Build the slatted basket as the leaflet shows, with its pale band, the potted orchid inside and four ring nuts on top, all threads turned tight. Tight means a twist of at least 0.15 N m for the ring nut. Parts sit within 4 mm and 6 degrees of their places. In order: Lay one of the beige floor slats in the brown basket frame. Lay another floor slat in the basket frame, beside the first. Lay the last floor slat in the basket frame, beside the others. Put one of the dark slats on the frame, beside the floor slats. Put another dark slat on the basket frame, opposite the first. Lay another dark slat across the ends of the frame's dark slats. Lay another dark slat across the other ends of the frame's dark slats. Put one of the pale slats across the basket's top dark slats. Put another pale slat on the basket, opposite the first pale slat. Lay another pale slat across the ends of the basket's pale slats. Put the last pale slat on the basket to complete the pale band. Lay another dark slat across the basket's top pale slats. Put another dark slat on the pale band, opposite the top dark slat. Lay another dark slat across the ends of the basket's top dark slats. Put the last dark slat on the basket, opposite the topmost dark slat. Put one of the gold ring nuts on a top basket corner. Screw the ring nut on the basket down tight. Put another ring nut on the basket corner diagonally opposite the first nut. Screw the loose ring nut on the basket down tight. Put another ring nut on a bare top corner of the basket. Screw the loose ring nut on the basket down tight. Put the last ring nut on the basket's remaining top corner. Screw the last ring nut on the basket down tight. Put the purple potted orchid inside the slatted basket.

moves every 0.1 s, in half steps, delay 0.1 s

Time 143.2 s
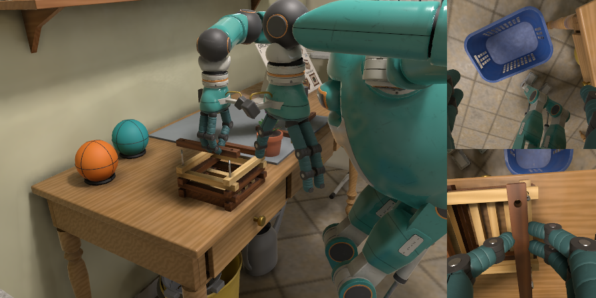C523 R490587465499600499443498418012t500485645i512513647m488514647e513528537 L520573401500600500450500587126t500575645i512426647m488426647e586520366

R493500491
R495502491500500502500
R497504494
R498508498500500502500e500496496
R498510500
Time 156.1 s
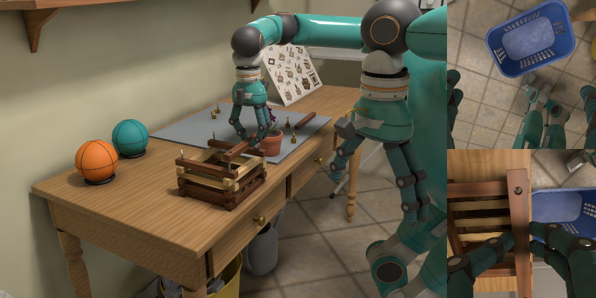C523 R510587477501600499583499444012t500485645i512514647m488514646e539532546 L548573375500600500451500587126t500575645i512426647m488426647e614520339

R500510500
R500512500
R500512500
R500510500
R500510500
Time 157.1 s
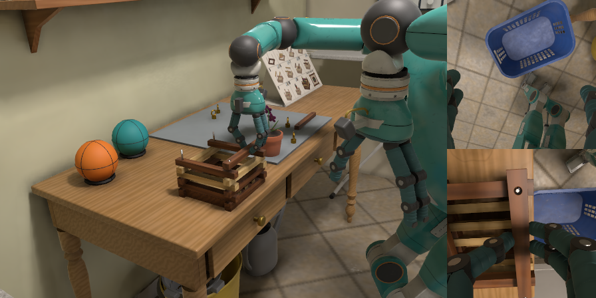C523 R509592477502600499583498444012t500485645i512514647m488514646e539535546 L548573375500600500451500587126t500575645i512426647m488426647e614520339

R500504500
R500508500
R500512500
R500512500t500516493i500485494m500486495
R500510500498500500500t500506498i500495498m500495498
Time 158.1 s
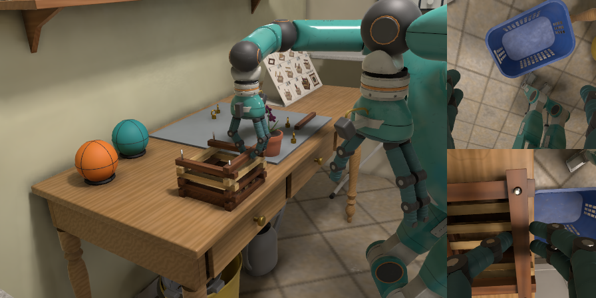C523 R509596477502600498583497444018t500481645i512517647m488517647e539537546 L548573375500600500451500587126t500575645i512426647m488426647e614520339

Rt500496500i500505500
hold
R500498500
R500490500
R502478502
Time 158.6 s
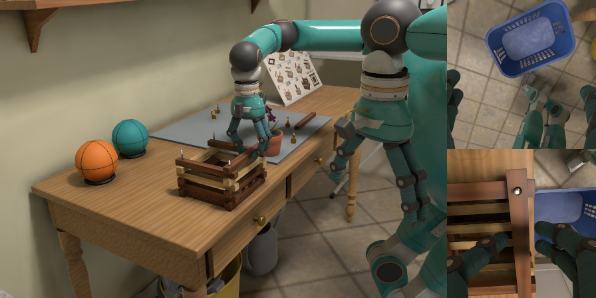C523 R510595477502600498583497444028t500477645i512522647m488522647e539537546 L548573375500600500451500587126t500575645i512426647m488426647e614520339

R513464512e504472515
R527456527
R548460552500502500500
R568470572500504500500
R583476586500504500500
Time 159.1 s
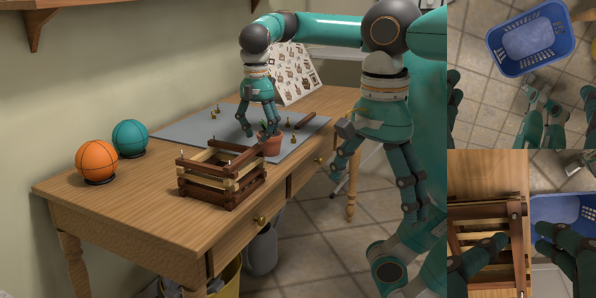C523 R517586485501600498582498443028t500477645i512522647m488522647e541531554 L548573375500600500451500587126t500575645i512426647m488426647e614519339

R588482595500504498500
R587486599e557482603
R585488602500502498500e569480603
R578490608500502498500e583486604
R570496613e597488602
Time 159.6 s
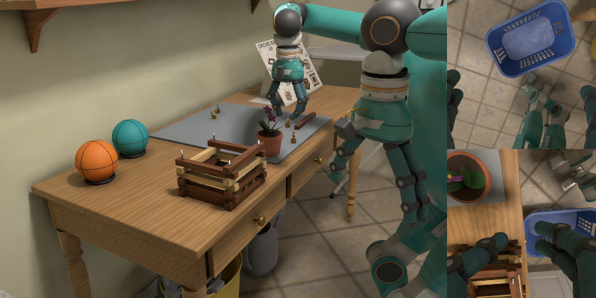C523 R540582511500600498581499441028t500477645i512522647m488522647e555526582 L548573375500600500451500587126t500575645i512426647m488426647e614519339

R555502619e614486596
R542512626e632488592
R533520629502498498500e638486574
R528526628502496500500
R528528626
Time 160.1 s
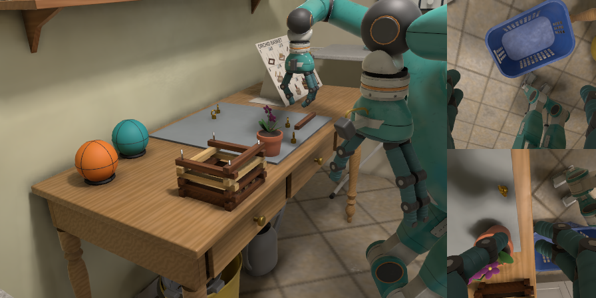C523 R552584541501600499581499441028t500477645i512522647m488522647e587523607 L548573375500600500451500587126t500575645i512426647m488426647e614519339

R532532624502496500500
R536536623502496500500
R538538621502496500500
R542538622502496500500e596472485
R545538618502496500500e580478483
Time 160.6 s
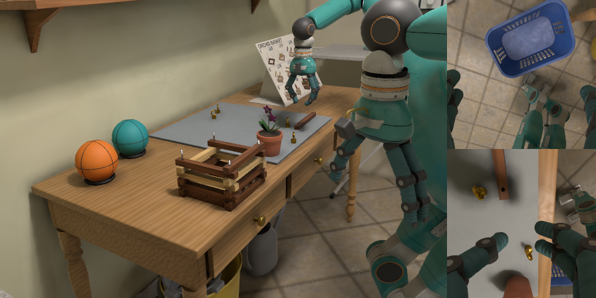C523 R562594577500600500583500444028t500477645i512522647m488522647e623514611 L548573375500600500451500587126t500575645i512426647m488426647e614519339

R542538610500496500500
R539538599
R533534580502498500500
R525530559
R514524536502498500500
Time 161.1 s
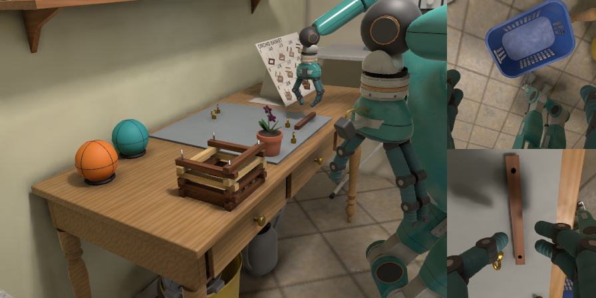C523 R572604604500600499584500446028t500477645i512522647m488522647e637510607 L548573375500600500451500587126t500575645i512426647m488426647e614519339

R506518519
R501510506
hold
hold
R500502500
R496514500
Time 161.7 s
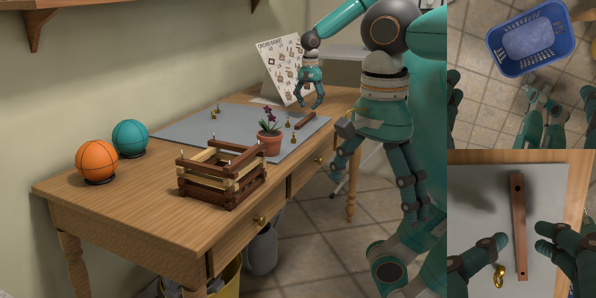C523 R574607607500600500585500447028t500477645i512522647m488522647e637510607 L548573375500600500451500587126t500575645i512426647m488426647e614519339

R494526501
R496536502
R498540500
R500536500
R500526500t500504501i500495500m500495500
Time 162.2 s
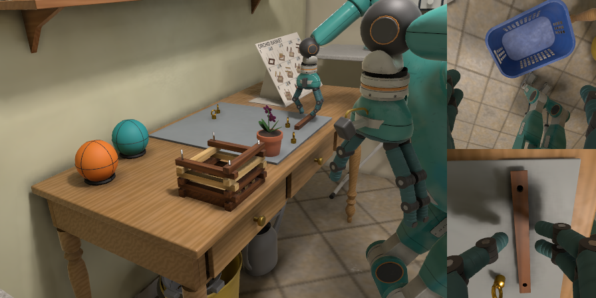C523 R573615607500600500585500447028t500477645i512522647m488522647e632512609 L548573375500600500451500587126t500575645i512426647m488426647e614519339

R500516500t500505501i500494500m500494500
R500508500t500505500i500494500m500494500
Rt500506500i500494500m500494500
Rt500506500i500494500m500494500
Rt500501500i500497500m500497500
